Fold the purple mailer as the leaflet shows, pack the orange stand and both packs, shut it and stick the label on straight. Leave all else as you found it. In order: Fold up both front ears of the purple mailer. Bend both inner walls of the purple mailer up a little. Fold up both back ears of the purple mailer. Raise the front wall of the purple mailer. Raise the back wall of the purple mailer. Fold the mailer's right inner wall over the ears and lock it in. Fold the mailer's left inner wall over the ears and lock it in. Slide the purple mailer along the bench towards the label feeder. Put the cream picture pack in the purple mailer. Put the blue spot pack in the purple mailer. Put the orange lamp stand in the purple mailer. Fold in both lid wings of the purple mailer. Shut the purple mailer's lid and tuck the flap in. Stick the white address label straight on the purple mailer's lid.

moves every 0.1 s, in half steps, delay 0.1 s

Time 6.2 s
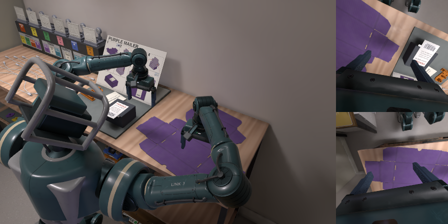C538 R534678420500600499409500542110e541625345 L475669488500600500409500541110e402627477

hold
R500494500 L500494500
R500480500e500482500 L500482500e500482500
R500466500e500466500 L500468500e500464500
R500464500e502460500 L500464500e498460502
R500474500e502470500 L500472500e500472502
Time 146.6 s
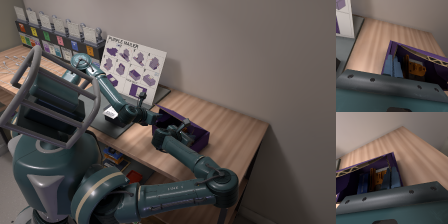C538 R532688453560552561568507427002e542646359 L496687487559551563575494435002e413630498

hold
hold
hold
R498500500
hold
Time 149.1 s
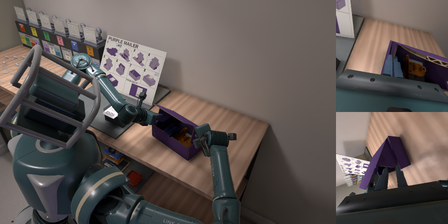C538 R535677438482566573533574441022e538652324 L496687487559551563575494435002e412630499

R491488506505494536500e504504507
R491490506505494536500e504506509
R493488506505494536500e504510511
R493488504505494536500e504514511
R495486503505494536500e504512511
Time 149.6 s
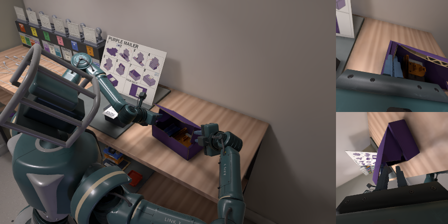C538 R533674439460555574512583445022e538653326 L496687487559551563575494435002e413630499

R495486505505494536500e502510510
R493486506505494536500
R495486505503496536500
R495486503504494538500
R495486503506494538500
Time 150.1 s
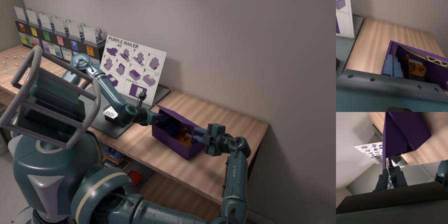C538 R532670441440533573484584449022e540658330 L496687487559551563575494435002e412630499

R497486505505494536500
R497486505505494536500
R497486505505494536500
R496484503505494536500
R498488502504496528500
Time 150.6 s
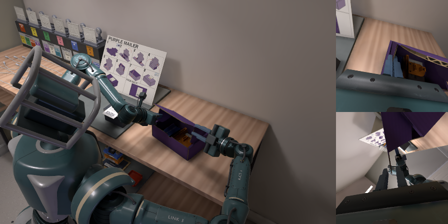C538 R531666442429507570459577451022e541663334 L496687487559551563575494435002e412630499

R498494502501498514500
hold
R500500500
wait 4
R498500500
hold
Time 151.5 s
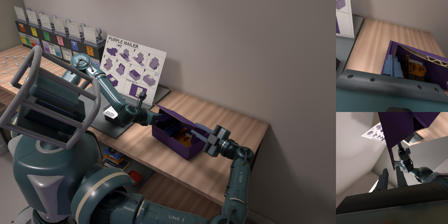C538 R530665442428500569453573451022e541664334 L496687487559551563575494435002e412630499

hold
hold
R485502515500500500492
R469502529502500498500
R462502534
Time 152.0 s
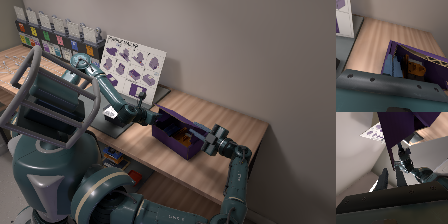C538 R527665445428500569453574451014e541664336 L496687487559551563575494435002e412630499

R466500531502502498500
R477500519
hold
hold
R500502500500500500486
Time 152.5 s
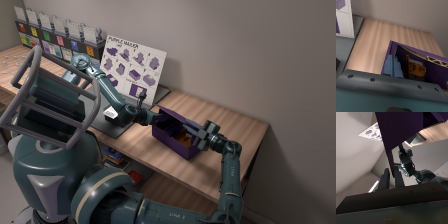C538 R522665449429500570454575452014e541664338 L496687487559551563575494435002e412630499

hold
hold
hold
L500502500498500500516
hold
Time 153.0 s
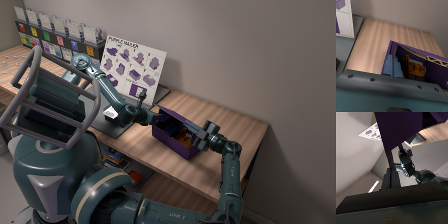C538 R522665449428500570454575452002e541664338 L496687487559551563575494435003e412630499

hold
hold
L498496498
L480482482
L461468471498502502500
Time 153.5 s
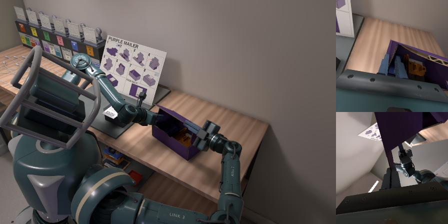C538 R522665449428500570454575452002e541664338 L495686486559552562575493435018e411630499

R500500500 L449470498496508511500
L446480535489514518540e400480522
L457494548483514518540
L471502539478508515540
L483508528476504511540
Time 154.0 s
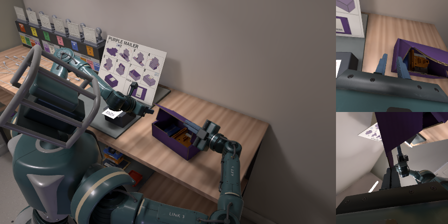C538 R522665449429501570454575452002e541664338 L483682491556566550570495429035e391627503

L488508523475502509540
L490512520473502509540
L490512520473502509540
L490510520475502509534
L492512520477502509500
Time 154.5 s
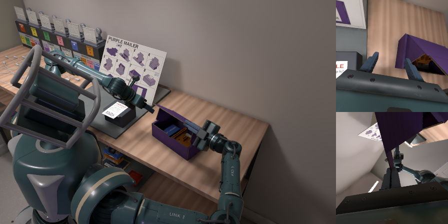C538 R522665449429501570454575452002e541664338 L480684496552579534569485430076e383630505

L504520520481500508500
L518526519487500505500e517508503
L534534516e533506501
L542536514498500500500
L530524508
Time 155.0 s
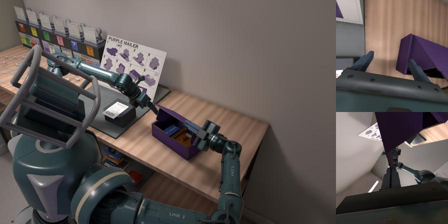C538 R522665449429501570454575452002e541664338 L486692502548585523570479431096e387634506

L511508504
hold
hold
L502516502
R500502500502500500500 L507530503
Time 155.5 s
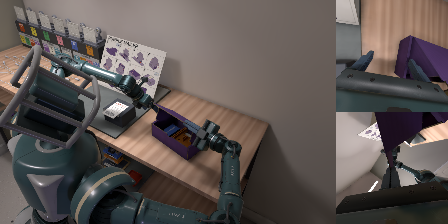C538 R522665449429500570454575452002e541664338 L487694502548585523570479431096e389635506

R497508496510500490500 L507538505
R494516493520500480500 L507534503
R492522491527500474500 L503532504
R493522493529500474500
R493522495527500474500
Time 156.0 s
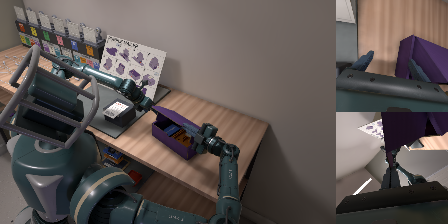C538 R520669447429500570468589467002e540667335 L488697503551583522568476431096e389638507

R495520495527498474500
R495522497529498472500
R498522498529500472500
R498524498529500472500
R498522500527500472500
